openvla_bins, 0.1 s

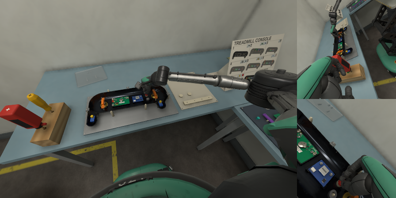R -12 -42 638, -3 61 79, -48 -70 53, 0, tips 15 41 124, 24 50 126, 6 50 125, -10 40 61, -21 40 56. L -528 98 279, -2 62 78, -87 38 -32, 16, tips 17 -25 107, 17 -68 108, 6 -43 74, -10 -41 66, -21 -39 59. Base. Head -15 47. Camera 515, 2 -62 -79

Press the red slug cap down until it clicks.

128 130 130 128 128 128 0 129 132 126 128 127 127 127 126 127 128 129 126 128 128 127 128 128 128 128 128 128 41 128 128 128 128 128 128 128 128 128 128 128 128 128 128 128 128 128 128 128 128
